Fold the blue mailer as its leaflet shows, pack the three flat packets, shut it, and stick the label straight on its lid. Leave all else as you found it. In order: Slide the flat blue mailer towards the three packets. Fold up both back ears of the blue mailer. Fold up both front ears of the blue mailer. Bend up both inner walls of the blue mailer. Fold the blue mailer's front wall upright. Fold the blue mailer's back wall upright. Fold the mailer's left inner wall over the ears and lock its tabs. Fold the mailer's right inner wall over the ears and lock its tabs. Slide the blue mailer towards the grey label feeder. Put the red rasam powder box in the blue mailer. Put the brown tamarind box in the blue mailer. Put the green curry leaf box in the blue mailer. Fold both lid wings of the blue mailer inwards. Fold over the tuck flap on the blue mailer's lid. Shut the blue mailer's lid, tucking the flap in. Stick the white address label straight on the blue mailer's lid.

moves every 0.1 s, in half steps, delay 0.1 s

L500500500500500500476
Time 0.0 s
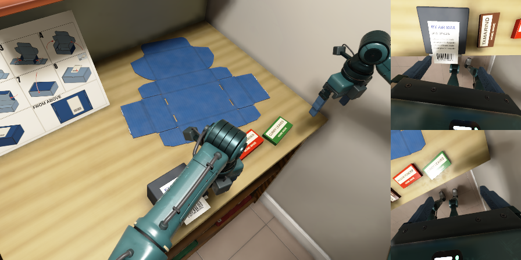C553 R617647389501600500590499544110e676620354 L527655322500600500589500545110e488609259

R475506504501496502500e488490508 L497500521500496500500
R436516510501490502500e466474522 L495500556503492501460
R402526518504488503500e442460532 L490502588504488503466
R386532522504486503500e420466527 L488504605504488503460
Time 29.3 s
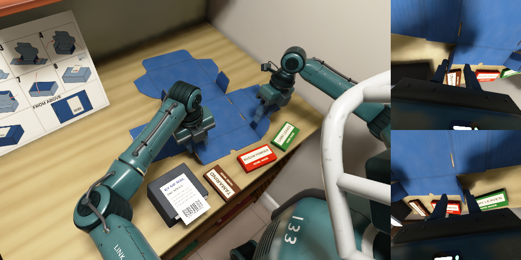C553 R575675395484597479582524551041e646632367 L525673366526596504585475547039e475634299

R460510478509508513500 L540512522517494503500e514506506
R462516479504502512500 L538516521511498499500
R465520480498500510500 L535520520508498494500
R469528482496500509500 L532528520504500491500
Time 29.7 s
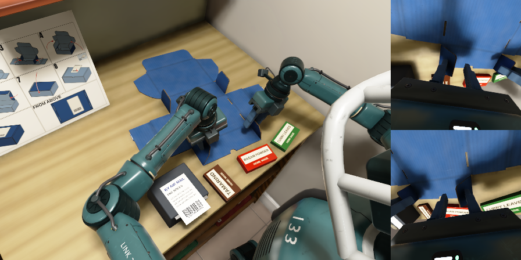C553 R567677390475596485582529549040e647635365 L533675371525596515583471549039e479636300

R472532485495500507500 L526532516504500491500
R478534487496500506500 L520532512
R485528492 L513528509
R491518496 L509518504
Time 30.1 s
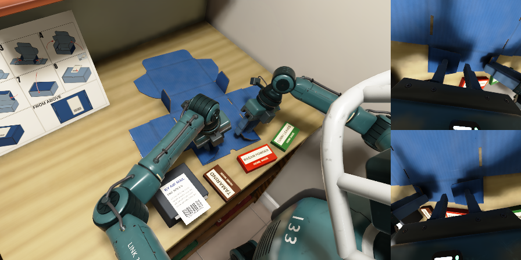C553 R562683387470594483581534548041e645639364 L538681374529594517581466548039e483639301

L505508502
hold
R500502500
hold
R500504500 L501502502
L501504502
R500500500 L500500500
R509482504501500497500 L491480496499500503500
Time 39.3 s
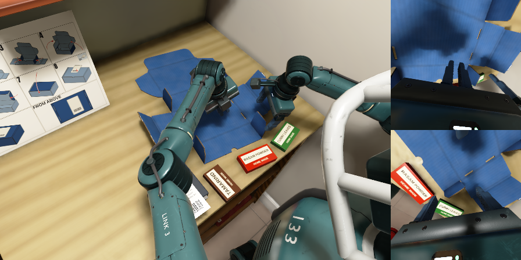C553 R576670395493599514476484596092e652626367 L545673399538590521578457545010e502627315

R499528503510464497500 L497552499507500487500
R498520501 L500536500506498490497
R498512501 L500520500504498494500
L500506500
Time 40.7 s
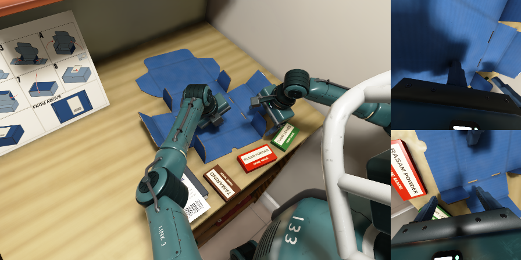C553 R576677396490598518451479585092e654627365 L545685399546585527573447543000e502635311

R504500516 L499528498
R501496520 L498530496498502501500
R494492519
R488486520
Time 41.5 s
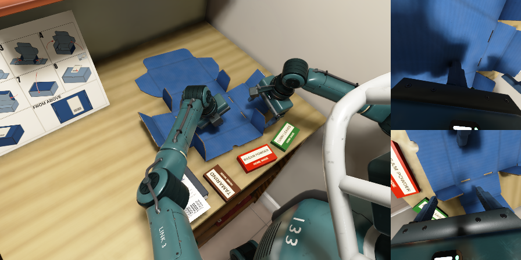C553 R574672402490598518451480585092e650627368 L545686399547584528573445541000e502636311

R475478544
R472484548
R472490550
R472502552
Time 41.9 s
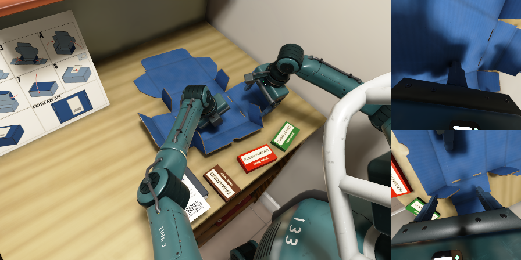C553 R570667409490598517451480585092e643626371 L545686400547584529573445541000e502636311

R472512550
R475520544
R480526537501500502500 L501520493
R486528525 L506474499
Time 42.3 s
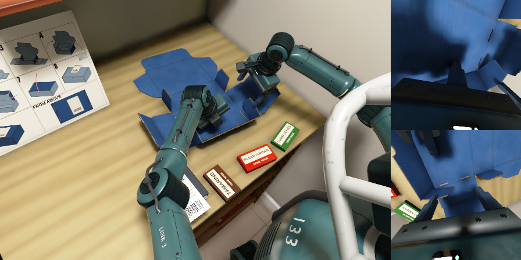C553 R565667418490598518451480585092e635626374 L545686400547584529573445541000e502636311

R494526514 L513424503e488466513
R499522507 L523384497502500495500e467470505
R501520502 L525392478505500488500e455490491
L527440460504500489500e458516479
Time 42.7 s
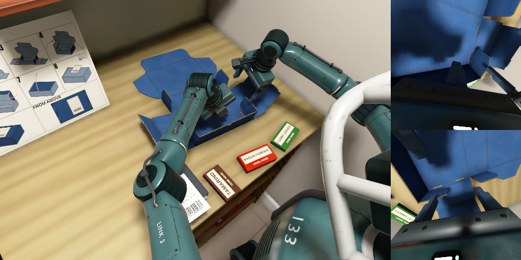C553 R563668422489598517451480585091e632626374 L547672399547584528573445542000e499631313

L529484452e470526477
L522508464
hold
hold
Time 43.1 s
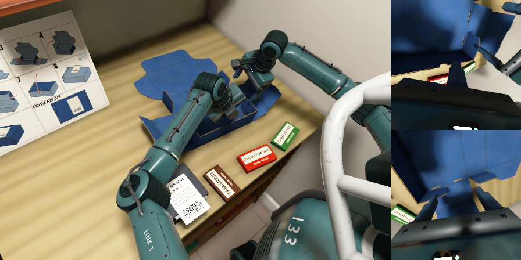C553 R562669422489598517451480585091e632627374 L552665391551581529570441541000e493635309

hold
hold
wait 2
L500502504
hold
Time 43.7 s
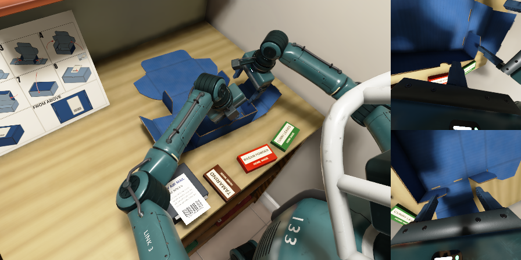C553 R562669422489598517451480585091e632627374 L553665391551581529570441541000e493635308

hold
hold
L504508500500496500500
L508516498500492500500
L508528498500492500500
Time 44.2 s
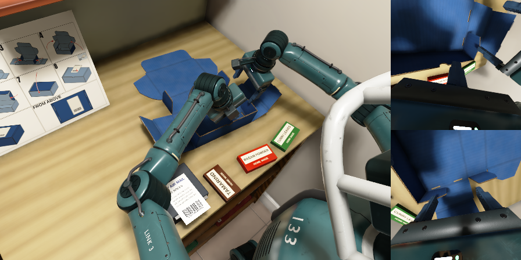C553 R562669422489598517451480585091e632627374 L553666391551581530570441541000e493635309

R499514503 L503534501
R490508516502496499500 L500528500
R475502535500492500500
R460498563500492500500
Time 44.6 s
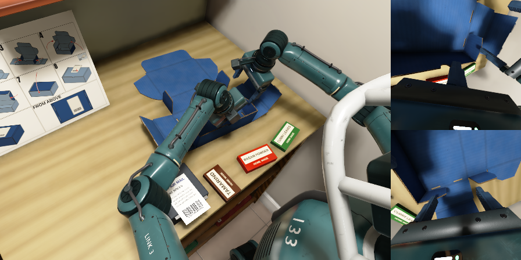C553 R562669423490598517450480584092e631626375 L554668391550580533568440543000e493638307

R451502576500496500500
R451526576496498497500
R460544558494500496500
R477564530496500496500
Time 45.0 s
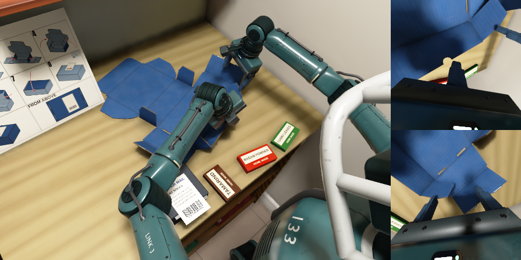C553 R554669437490599514447483583092e613622378 L554672391550581532568441544000e494639307

R493572508496500496500
R503546492496500497500
R500518482497500499500
R511488481496502497500
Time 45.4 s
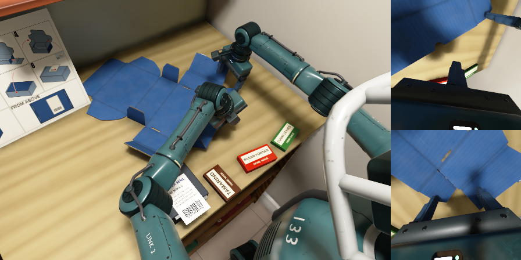C553 R552679439494599509446489584092e602622376 L554671391550581531568441544000e494638307

R514476479494502496500
R515470477493500495500
R519470475491500496500
R522472469491500496500e532490506
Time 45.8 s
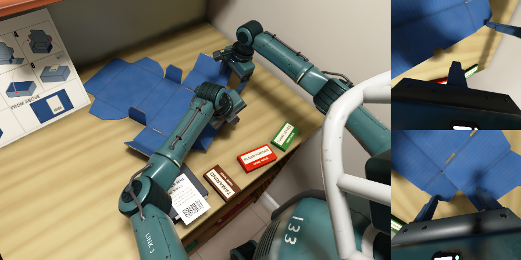C553 R554675435497600505446494584092e607623377 L554671391550581531568441544000e494638307

R525474465493500495494e538494503
R525480461496500496500
R527488460497500499494
R527500460
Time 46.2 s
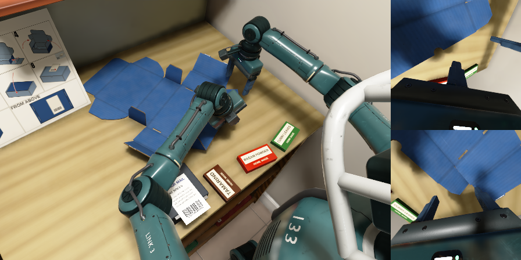C553 R559670428500600501446499584086e614622377 L554671391550581531568441544000e494638307

R525508461500500500496
R522514464
R519518470497500499494 L500494500
R510518484 L498460501
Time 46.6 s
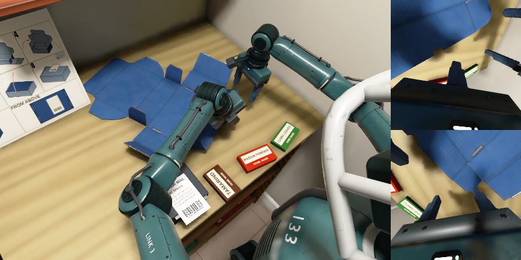C553 R564671420500600501446499584076e624625376 L554671391550581531568441544000e494638307

R502518495500500500500 L491426500
L455422491
L417442482498500505500
L386468479496498511500
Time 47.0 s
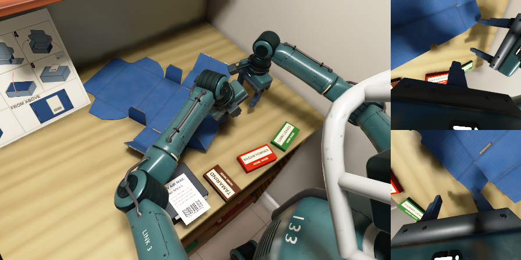C553 R565674418500600500446500584070e626627375 L551660390550581532568441543000e490634308

L379484478495498516500
L374494476495498521500e436476472
L375494474493498521500e439472473
L372494473493498521500e445474472
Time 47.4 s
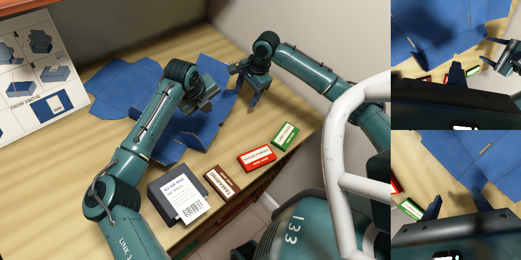C553 R565674418500600500446500584070e626627375 L526655386540586530573450546000e477630303

L373494475493498521500e452474471
R500500500 L374494476495498521500e456476471
L376498475495498521500e459476472
L385516477493498521500e466482472
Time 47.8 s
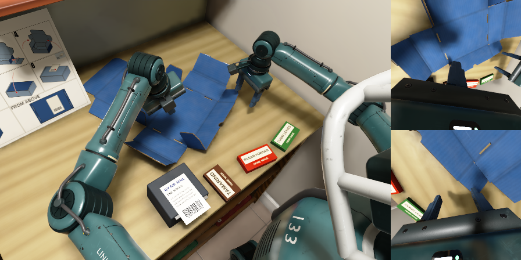C553 R565674418500600500446500584070e626627375 L500653380526593527579464549000e466625296

L405538481493498521500
L443566489494498523500
L478582496496498522500
L500576500495498521500
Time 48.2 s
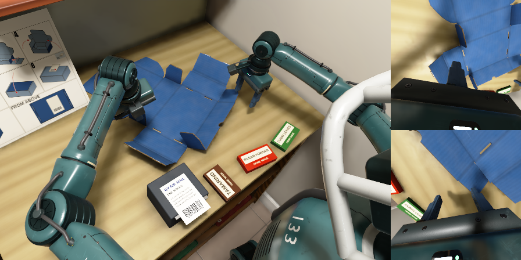C553 R565674418500600500446500584070e626627375 L480660376511597523583478552000e461624291

L503558501495498521500
L500532500
L502512499
L500502500500498500500
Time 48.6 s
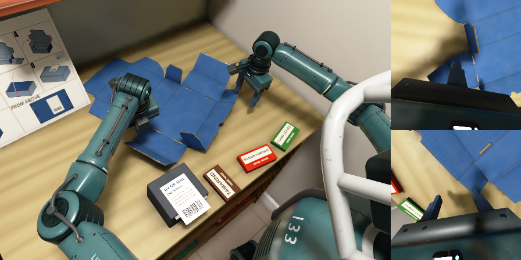C553 R565674418500600500446500584070e626627375 L480673376498598519584491553000e464627293

hold
hold
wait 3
L501500497
hold
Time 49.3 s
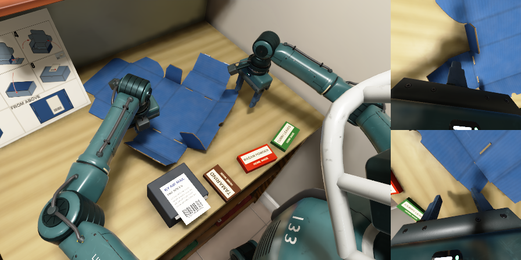C553 R565674418500600500446500584070e626627375 L480673376498598519584491554000e464627293

L499500498
hold
hold
R476496497500496500500 L504460503
R451490491500492500500 L513426507500498500500
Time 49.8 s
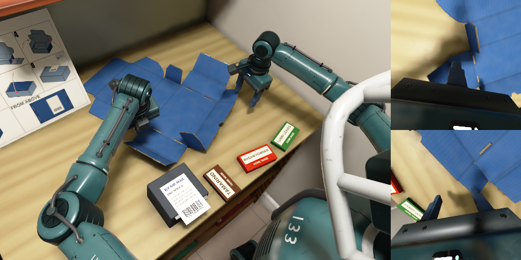C553 R565674418500600500446500584070e626627375 L480673376498598519584491554000e464627292

R432486490500482500500 L547430523503490492500
R428486490500474500500 L584464538504478485500
R423488490500470500500 L607488551506472481500e554500549
R424490487500470500500 L612504553506470481500e559504546
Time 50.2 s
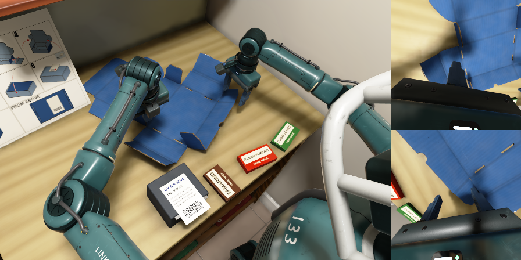C553 R553672416500600500437500578070e616626376 L489661380502598521579486560000e468624298

R434504489500470500500 L608524549508470480500
R448524490500470500500 L596544543507472479500
R469540496500470500500 L559568528507472479500
R486546498501472502500 L526584512506472481500
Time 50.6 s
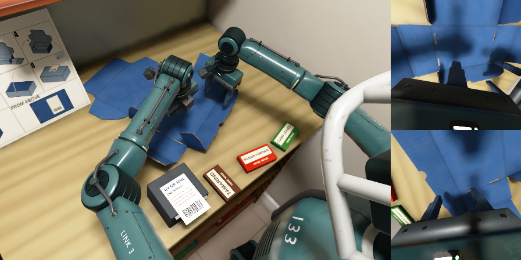C553 R539673414500600500422500562070e603625376 L511665391510596526562473574000e480627306

R497544499501476502500 L505584502505474484500
R500536500500480500500 L500570500504480487500
R500528500 L497552499
R502522499500496500500 L497536499
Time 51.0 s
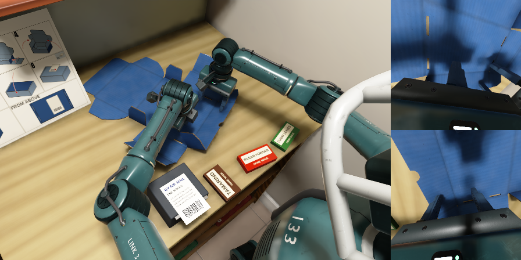C553 R537681414500600500412500547070e601627374 L515682392517593532544464582000e483637303

R504522498 L502520499502500499500
R506526499 L502508499
R504528498
R502524499
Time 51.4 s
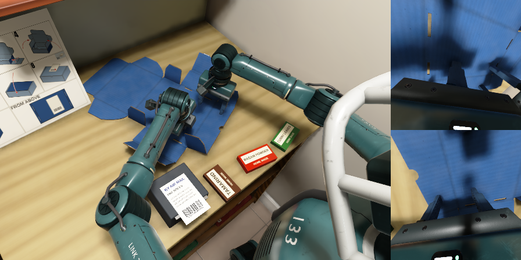C553 R538686413500600500411500545070e601629373 L514686392517592534542462582000e484639302

R500516500
R502508499501502502500 L501508497498502501500
R512508489501510502500 L506508495498510501500
R524508477500520500500e539510503 L512508489498518501500
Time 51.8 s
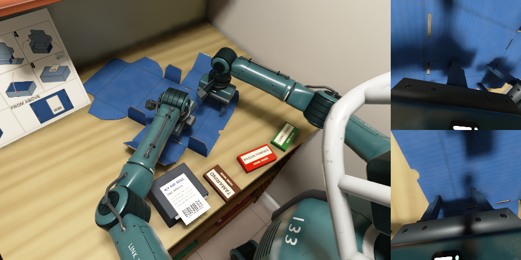C553 R538688413500600500411500545070e602630373 L514686392517592534542462582000e484639302

R536508464498528501500 L517508485498528501500
R542508454498534501500 L522508482498534501500
R545508448498540501500 L524508481498538501500
R545508446500542500500 L527508482498540501500e500494504
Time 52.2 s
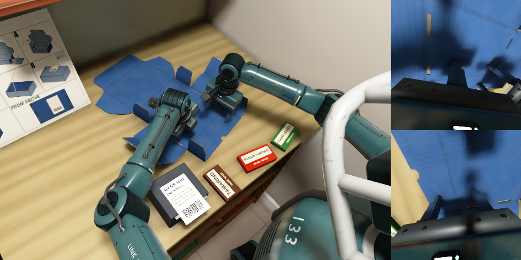C553 R545688406500600500420500560070e612633373 L517686390523592531556462574000e483639301

R543506447501540502500 L526508485497540499500
R537508450498538501500 L525508487497538499500
R532508457498532501500 L523508488498534501500
R524504468498526501500 L518508491498526501500
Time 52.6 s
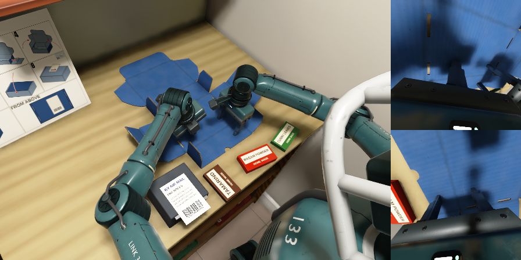C553 R553688396500600500440500580070e624637371 L522686387530592523574462556000e484638302

R512488485 L511508495498514501500
R502464499500506500507
R498432501501502502500 L501508497500502500500
R504408494501502502511
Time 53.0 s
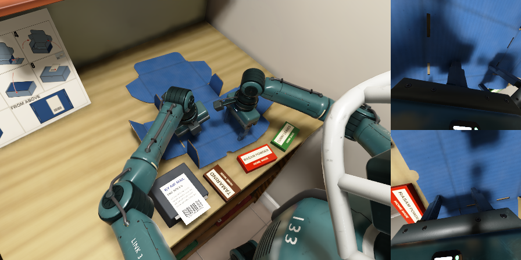C553 R556685392500600500449500586072e627637371 L525686386532593519580462547000e485637303

R511394495506500504500e513456518
R517394498512500505507e529438521 L501504497
R538418508515500508500e552446510 L504484498501502497500
R556450519516500510500e571466493 L510466502503502492500
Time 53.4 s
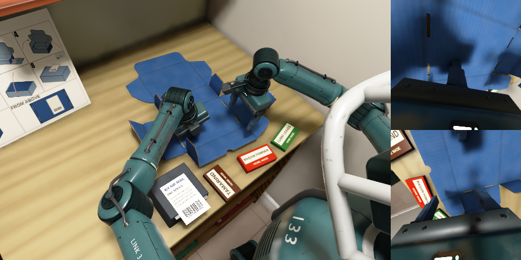C553 R558665391497600505450495586090e630628374 L525686386533592520580462547000e485637303

R556474521516500510500e572480484 L533468517506500490500
R545486518516500510500 L554490527506500490500
R526494512512500505500 L563506531506500490500
L556514528506500490500
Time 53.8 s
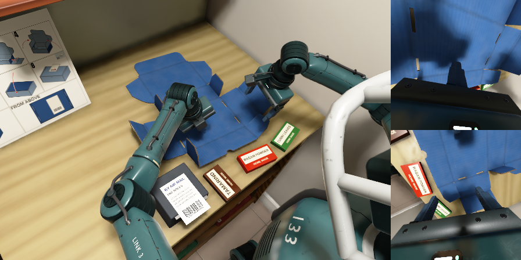C553 R568657395490598516451481585090e645622372 L531681389538590523577455545000e487637305

L545512522506500490500
L530508516506500490500
L518504509
L506502504501500497500
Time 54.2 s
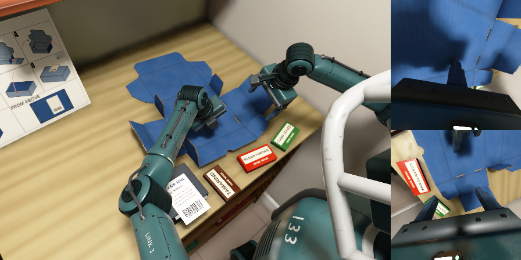C553 R569657395490598518451479584090e646622371 L541683393545586526574448543000e494638307

L500500500
hold
R505504502498500501460
R531520509491498500460 L496506502500496500500
